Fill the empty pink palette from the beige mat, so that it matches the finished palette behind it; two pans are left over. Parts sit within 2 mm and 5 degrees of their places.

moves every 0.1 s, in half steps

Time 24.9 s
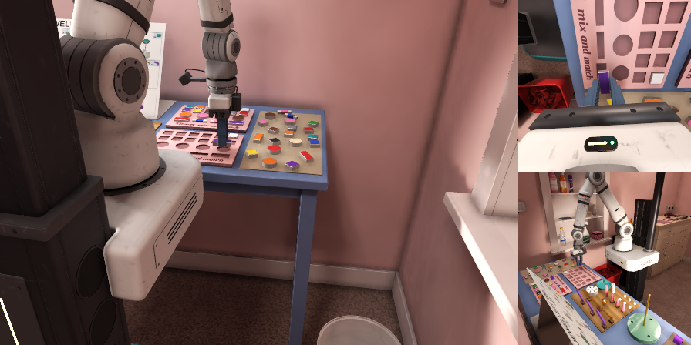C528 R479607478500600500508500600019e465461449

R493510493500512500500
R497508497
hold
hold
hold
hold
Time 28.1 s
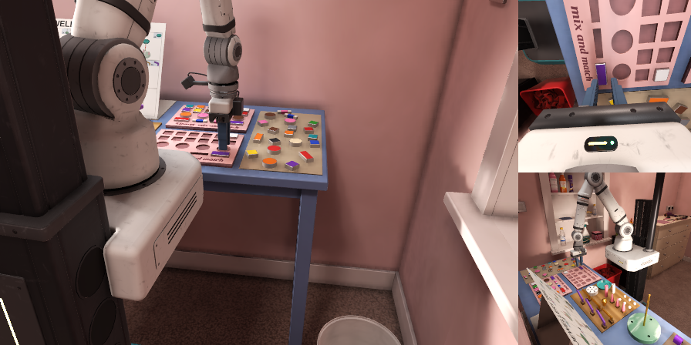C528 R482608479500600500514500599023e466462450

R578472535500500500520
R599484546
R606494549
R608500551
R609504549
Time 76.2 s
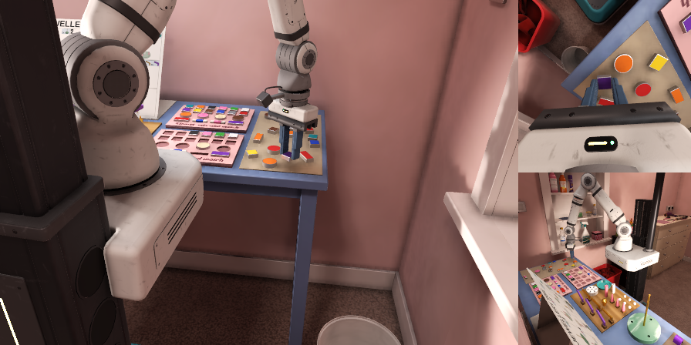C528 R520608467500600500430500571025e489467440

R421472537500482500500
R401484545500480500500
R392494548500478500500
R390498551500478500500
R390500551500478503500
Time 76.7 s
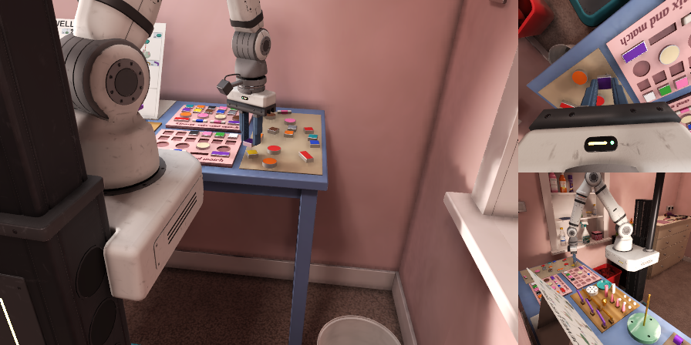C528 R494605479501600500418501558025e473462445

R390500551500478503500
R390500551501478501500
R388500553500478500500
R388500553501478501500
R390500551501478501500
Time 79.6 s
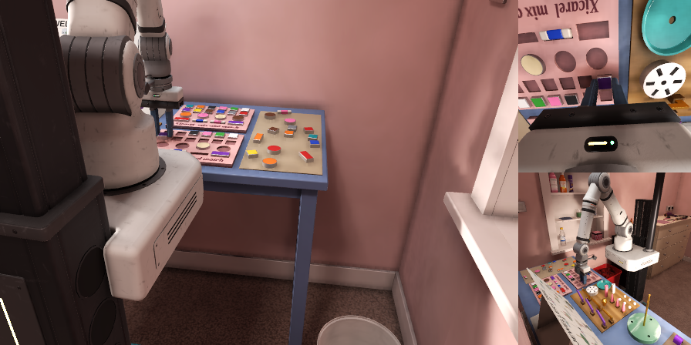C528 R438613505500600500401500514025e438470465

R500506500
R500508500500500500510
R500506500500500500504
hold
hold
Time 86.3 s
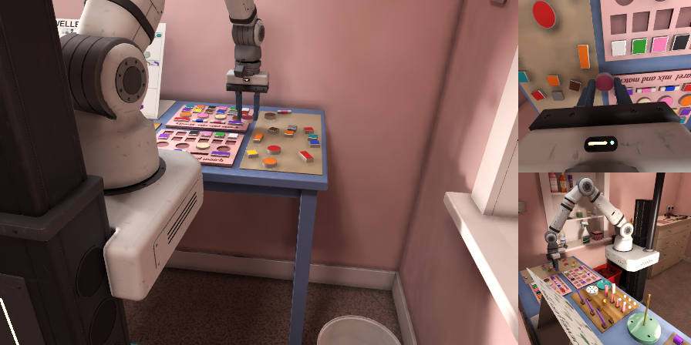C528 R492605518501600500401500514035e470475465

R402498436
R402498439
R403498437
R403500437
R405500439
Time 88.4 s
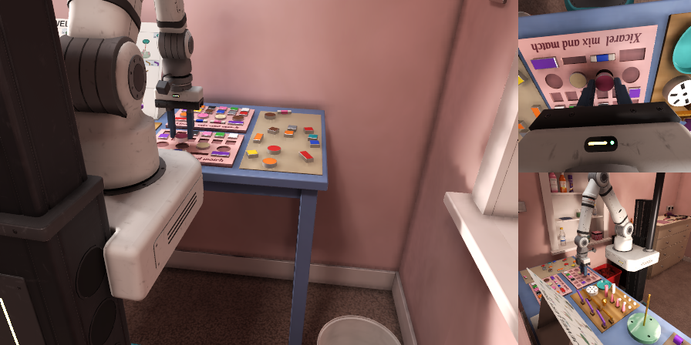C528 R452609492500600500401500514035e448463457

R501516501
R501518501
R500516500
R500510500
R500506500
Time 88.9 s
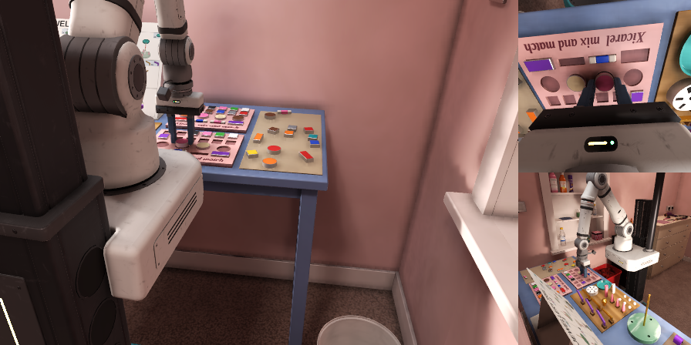C528 R452612492500600500401500514035e448466461

R500506500
R500508500
R500508500500500500510
R500504500500500500504
hold
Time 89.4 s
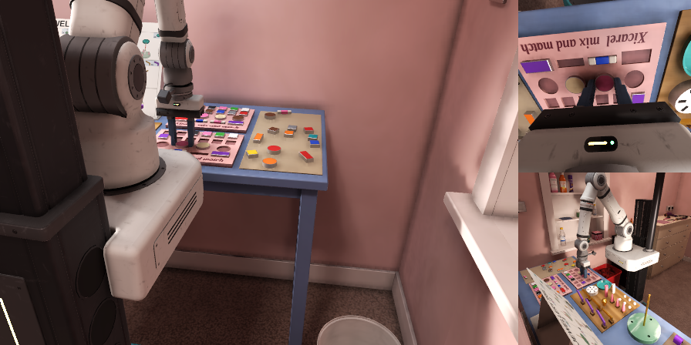C528 R452614492500600500401500514035e448467462

hold
hold
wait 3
R500490500
R503480500
R511468499
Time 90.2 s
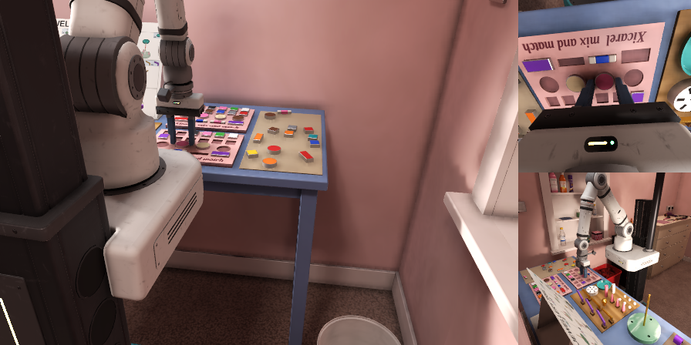C528 R453612492500600500401500514039e448466461

R527462500
R555464504500498500500
R583472507500496500494
R604484507500496500500
R614494508500496500500
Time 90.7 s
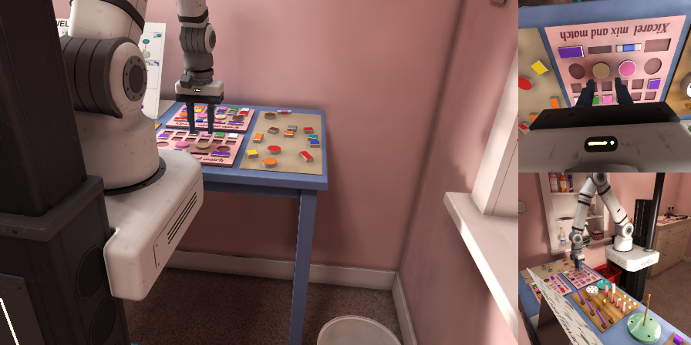C528 R468605493500600500401500512033e456462454

R617500508500496500500
R617500508499496499500
R617500508499496499500
R617500508499494499500
R618500509501494499500
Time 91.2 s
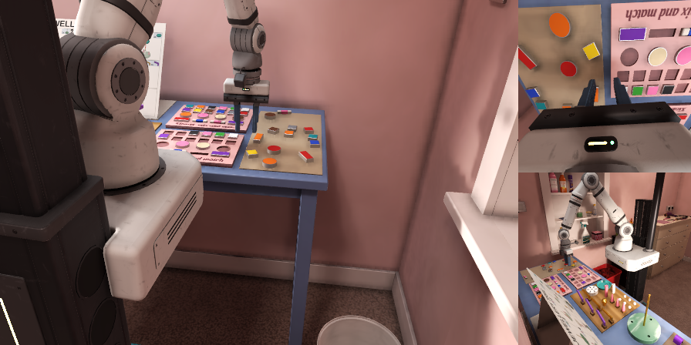C528 R497605495499600499400499508033e472467453

R618500509501496499500
R617502508501496499500
R617502508
R612506507500496500500
R604508507500496500500
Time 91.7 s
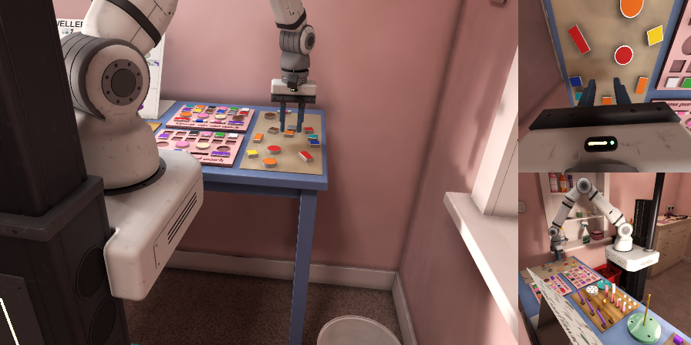C528 R526605497499600500400499504033e487475453

R585514507
R563514505500496497500
R536512502
R516506501
R504502501
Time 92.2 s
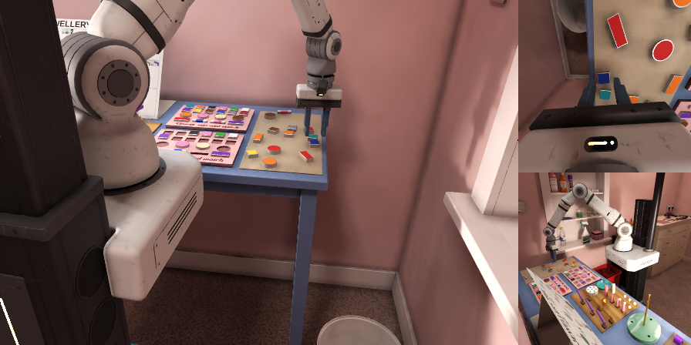C528 R540608498500600500400500502033e495481454

hold
hold
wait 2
R500508500
R500516500
R501522501
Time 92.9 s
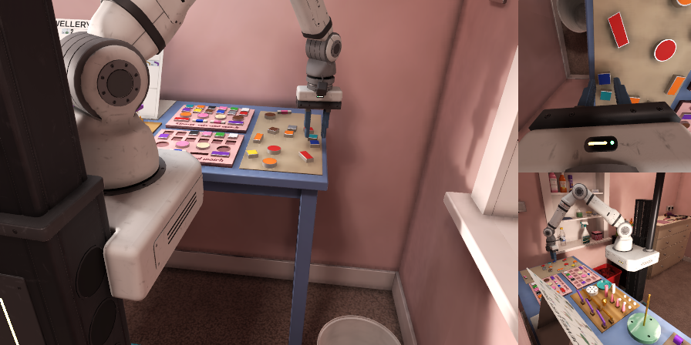C528 R540610498500600500400500502033e496482454

R501524501
R500520500
R499516499
R500508500
R500506500
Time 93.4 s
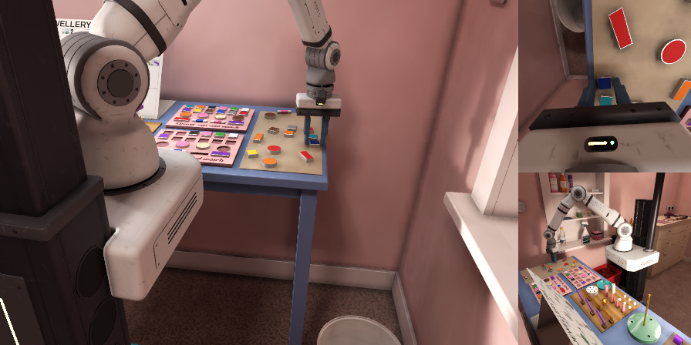C528 R540614499500600500400500502033e497485456

hold
hold
R500498500500500500487
hold
hold
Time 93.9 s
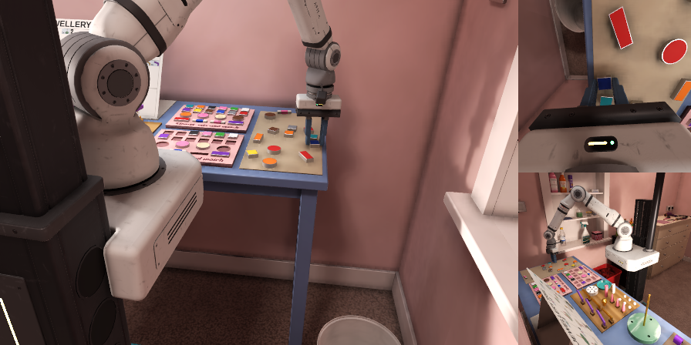C528 R540614499500600500400500502026e497485456

hold
hold
R500500500500500500494
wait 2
R500490500
R497478500
R487464499
R473460500
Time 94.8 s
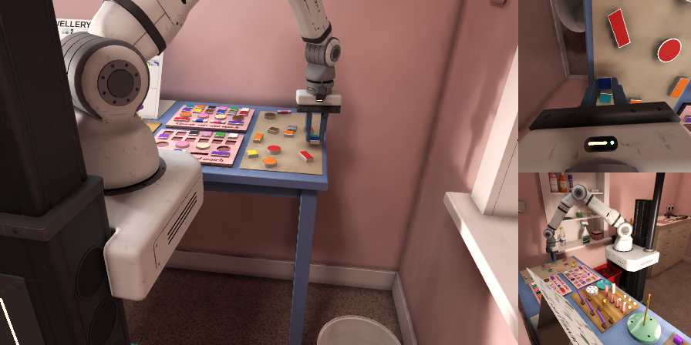C528 R540611499500600500400500502025e496483455

R445462502500502500500
R419470503500504500500
R400484501500506500500
R393494503
R388500502499504501500
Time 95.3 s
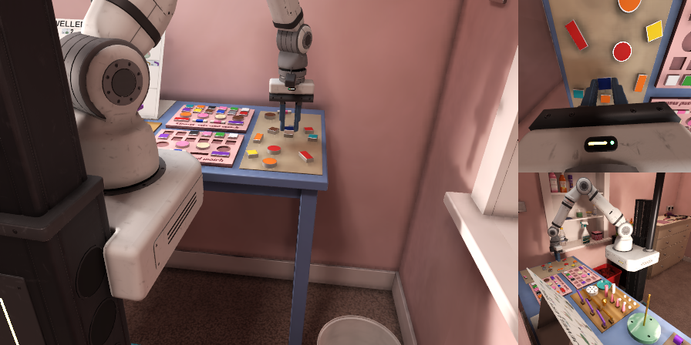C528 R520605499501600500400501505025e484473454

R387498503499504501500
R387498503500504503500
R387500503501504501500
R387500503500506500500
R387500503
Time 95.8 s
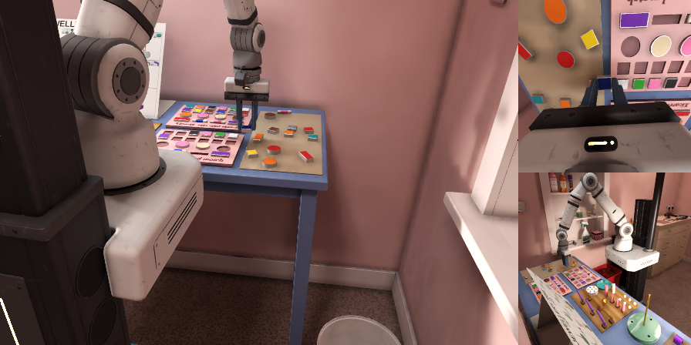C528 R492605500501600500400501509025e469467456

R393500503499504501500
R398502503500504503500
R415506502501504501500
R434508502501504501500
R459512501500504500500
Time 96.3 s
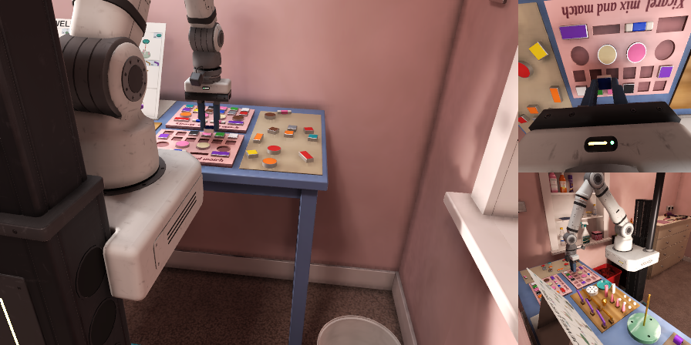C528 R468606501500600500401500512025e456465458

R477512501500504500500
R490510499
R496508499
hold
hold
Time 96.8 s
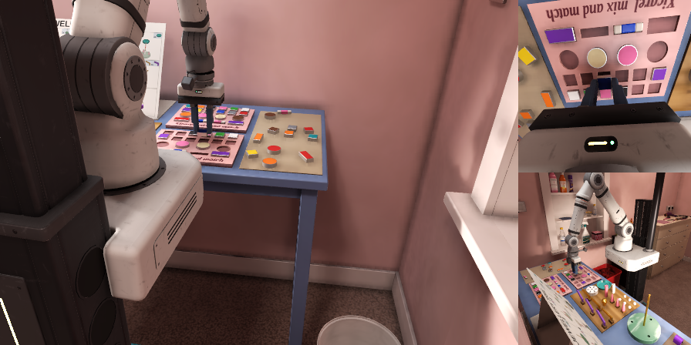C528 R465608501500600500401500514025e455466460

hold
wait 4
R500504500
R500510500
R501516499
R500516500
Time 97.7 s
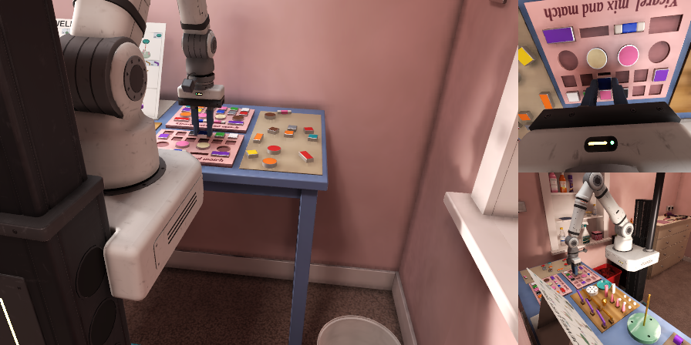C528 R465610501500600500401500514025e455468461

R500514500
R500510500
R500508500
R500506500
R500506500
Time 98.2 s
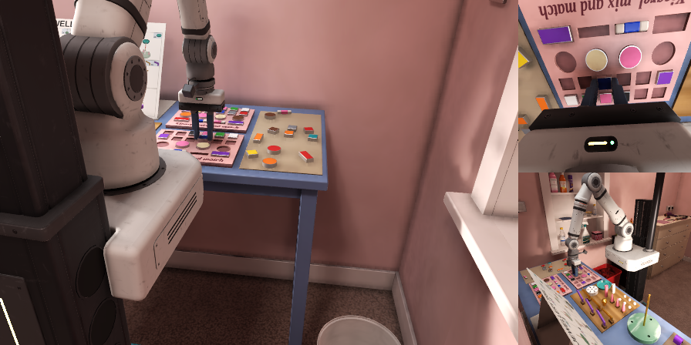C528 R465613501500600500401500514025e456469463

R500506500500500500510
R500504500500500500504
R500502500
hold
hold
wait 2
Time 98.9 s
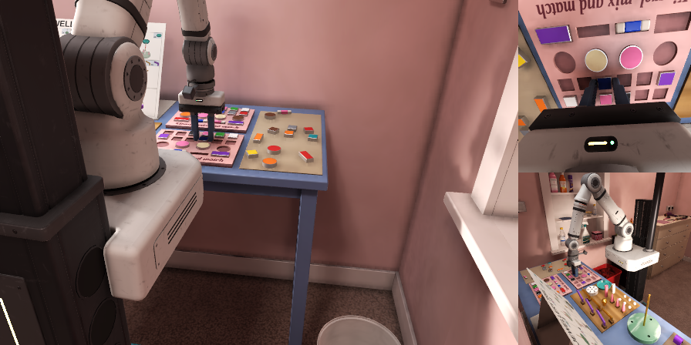C528 R465614501500600500401500514029e456470464

R500490500
R503480500500502500500
R512468505500504500500
R525462511500508500500
R551464521500514500500
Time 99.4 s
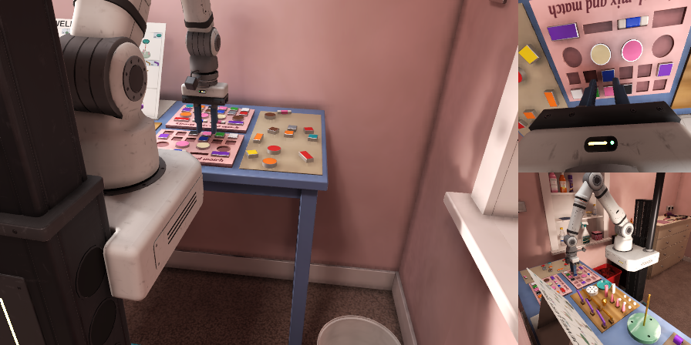C528 R468607502500600500402500518029e456467460

R575472533500520500504
R596484540500522500500
R604494545500522500500
R607500545500522500500
R607504545500522500500
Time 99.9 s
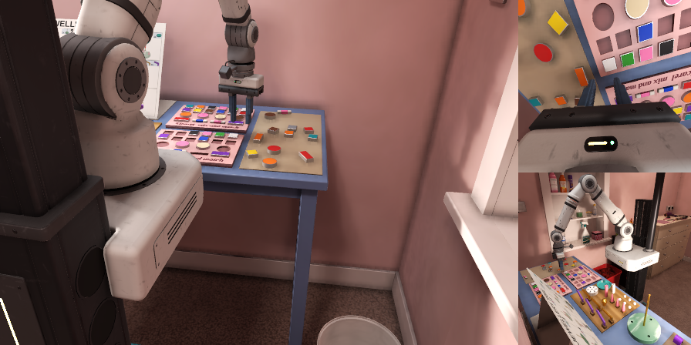C528 R493605512500600500407500536033e468471461

R603506544500522500500
R596510543500522500500
R577512534501522499500
R557514524500518497500
R533510514500512497500
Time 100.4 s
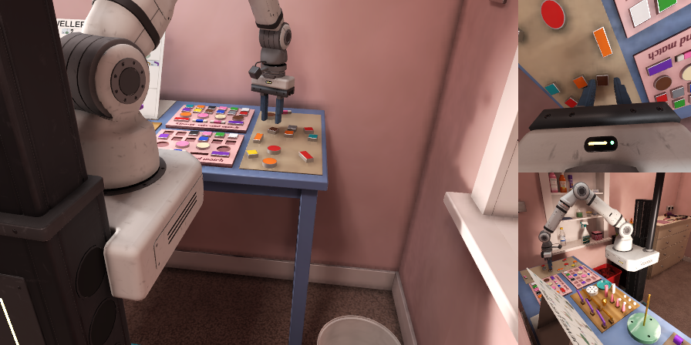C528 R512607521500600500414500551033e479481466

R515508508
hold
R500502500
hold
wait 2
R500506500
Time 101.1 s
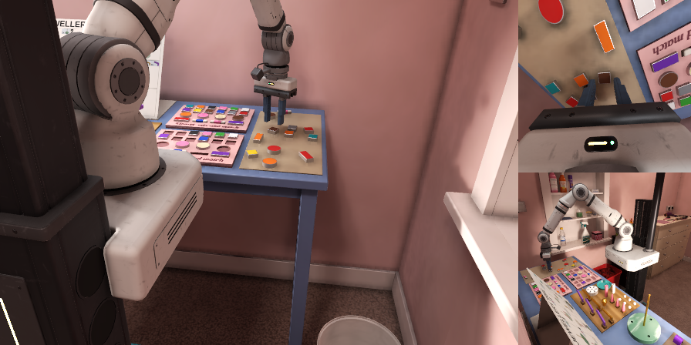C528 R514608522500600500415500553033e480482467

R500514500500502500500
R500522500
R500522500
R500520500
R500516500
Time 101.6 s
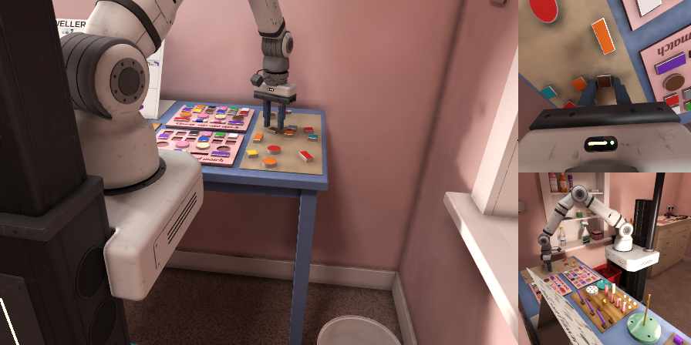C528 R514613522500600500415500553033e481485468

R500510500
hold
hold
R501500499500500500487
hold
hold
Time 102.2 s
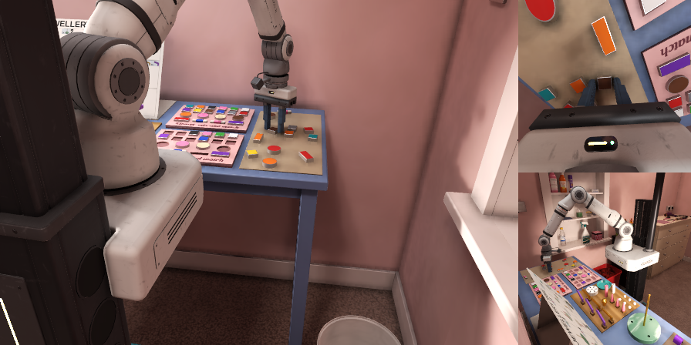C528 R514614522500600500415500553029e482486469

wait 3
R500500500500500500494
hold
hold
R500490500
R497478500
R490466496500496500500
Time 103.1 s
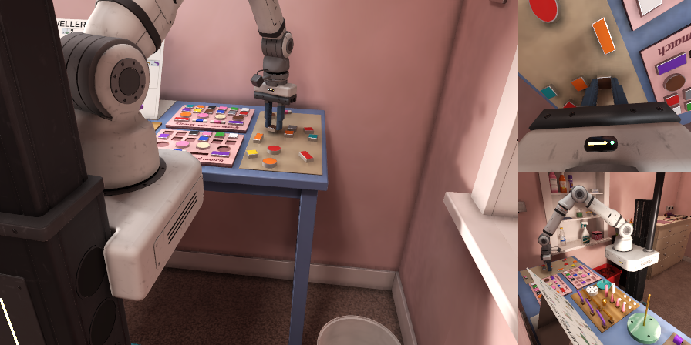C528 R514612522500600500415500553025e481485468

R475460491500494500500
R451462483500490500500
R428470476500486500500
R409484470500484500500
R400494467499482501500
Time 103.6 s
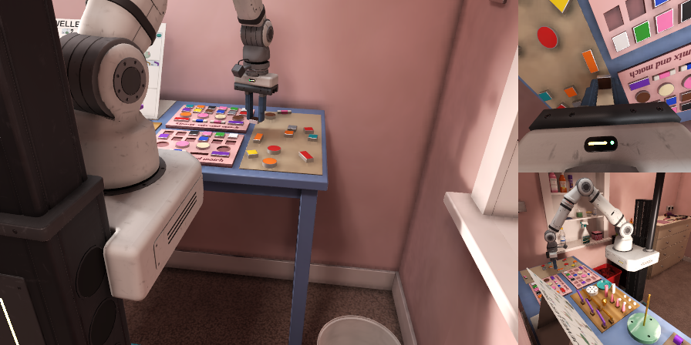C528 R498605516501600500410501544025e473475464

R397498465499482501500
R397500465499482501500
R397500465501484501500
R399500466501484501500
R402500466500484500500
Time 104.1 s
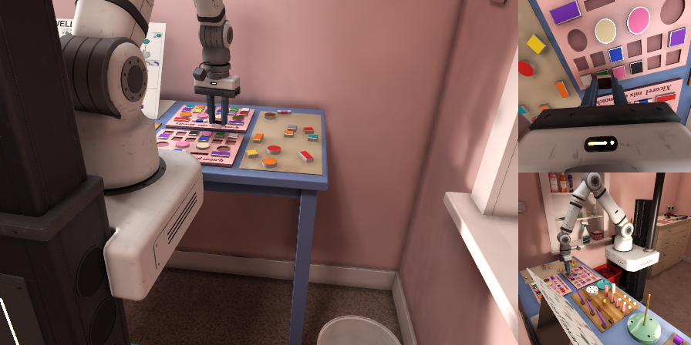C528 R472605508500600500405500530025e459468460

R408500468499482501500
R422504473499482501500
R441508479499484501500
R464512486500486500500
R480514493500488500500
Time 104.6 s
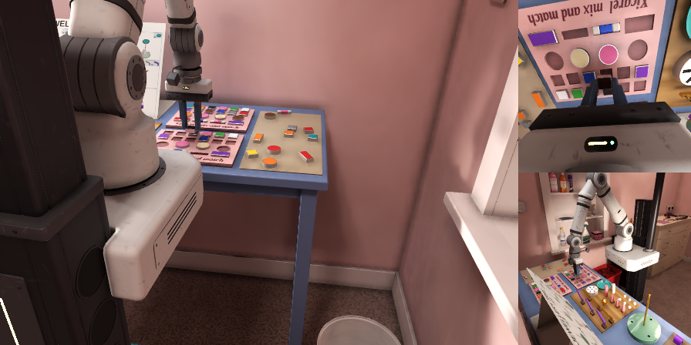C528 R457607502501600500401501516025e450465460

R491512498
R496508499
R499504499500498500500
hold
hold
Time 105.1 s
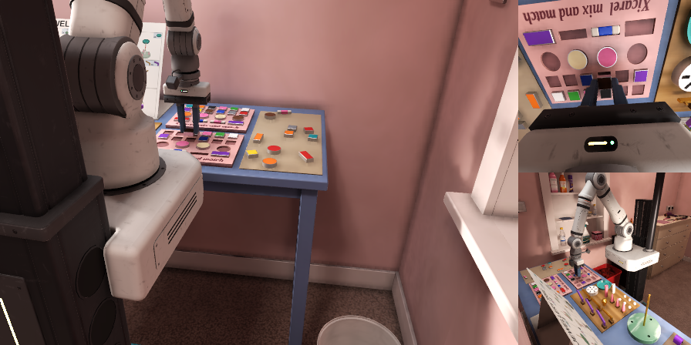C528 R456608502500600500401500514025e449466461

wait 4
R501504501
R501510501
R501516501
R500516500
R500514500
